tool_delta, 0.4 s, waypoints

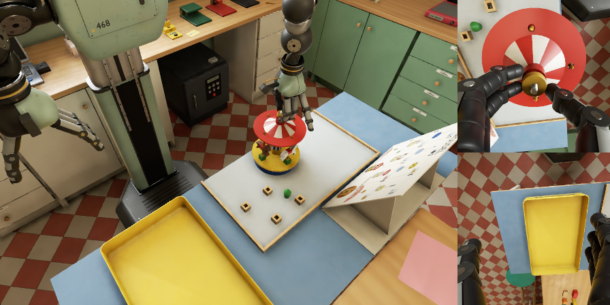R -337 415 355, 0 100 0, 78 0 62, 126, tips 0 -75 145, 23 74 147, 0 74 147, -23 74 147. L 159 582 666, 0 100 0, -42 0 91, 25, tips 0 22 145, 23 -21 147, 0 -20 147, -23 -103 129. Base. Camera 811, -1 76 65, 100 2 0

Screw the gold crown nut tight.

R500499500500500500500t500500500i500500500m500500500r500500500 L501499500500500500497t500499500i500508500m500502499r500500500 B500501500
